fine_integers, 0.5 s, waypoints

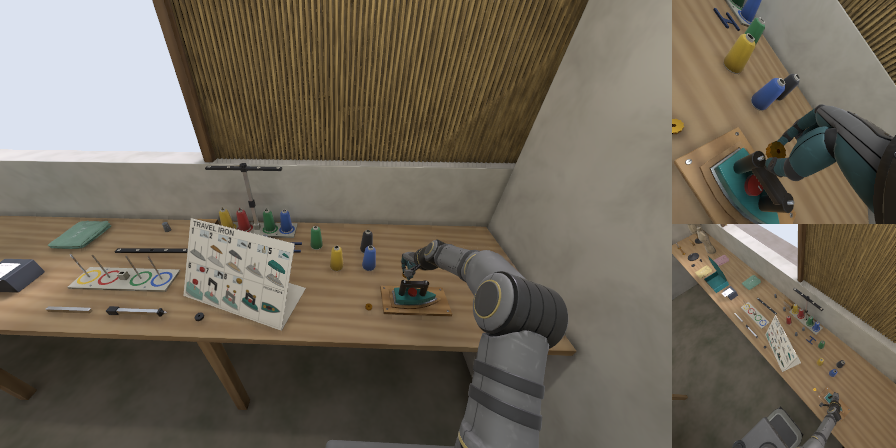R 629 -52 930, 2 0 -100, 97 26 2, 11, tips 13 23 104, 13 55 105, 5 38 53. Base. Camera 27 162 1575, 80 3 -59, 4 -100 0
62924,-5208,93000,19019,24780,147,1099,1266,2296,10427,1293,5537,10510,540,3773,5251,0,0,0

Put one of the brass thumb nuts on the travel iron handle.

62845,-5258,91731,19019,24785,145,0,1389,3651,10033,1465,4323,10153,539,3776,5242,-4,-26,0
